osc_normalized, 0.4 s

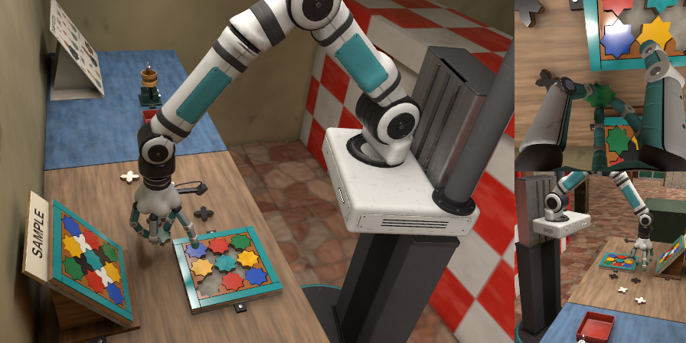R 577 119 72, 0 -1 -100, 65 76 0, 34, tips 0 -23 145, 89 -29 145, 17 20 146, -17 20 146, -89 -29 145. Base. Camera 463 877 814, -11 -80 -58, -99 6 10

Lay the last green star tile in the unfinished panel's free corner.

[-0.434, 0.433, -0.002, 0.002, -0.004, -0.134, 0.75, 0.000, 0.006, 0.000, 0.000, 0.000, 0.000, -0.006, -0.006, 0.001, 0.000, 0.000, 0.000, 0.000, 0.000, 0.000, 0.000, 0.000, 0.000]
